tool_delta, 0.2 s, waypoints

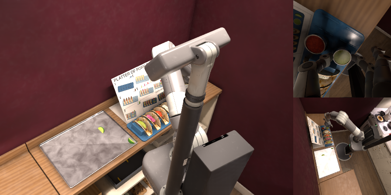R 290 1155 1229, 0 100 0, 93 0 -37, 49, tips 0 -37 176, 30 95 177, 0 35 178, -30 95 176. Base. Camera 2083, 4 67 75, 100 -5 0

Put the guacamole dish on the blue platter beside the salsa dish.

R500500501500500500502t500498500i500500500m500502500r500500500 B500500500
